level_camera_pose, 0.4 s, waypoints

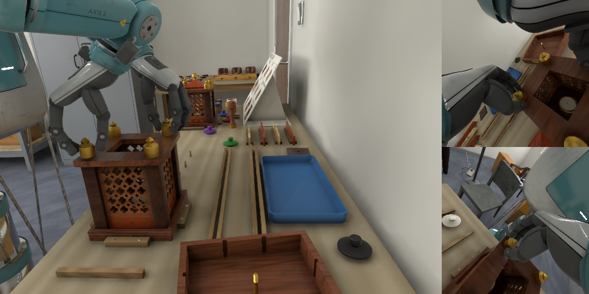R -236 152 463, 0 100 0, -99 0 -10, 27, tips 15 26 124, 24 68 126, 7 68 126. L -118 153 567, 0 100 0, -91 0 42, 27, tips 15 -26 124, 24 -68 125, 6 -68 125. Base. Camera 1153, -2 34 94, 100 5 0
R441538366500600500401500490027t500500500i500500500m500500500 L471538392500600500409500542027t500500500i500500500m500500500 B500500500

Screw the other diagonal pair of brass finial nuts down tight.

R441538366500600500400500493020t500504500i500495500m500495500 L471538392500600500410500544022t500497500i500504500m500504500
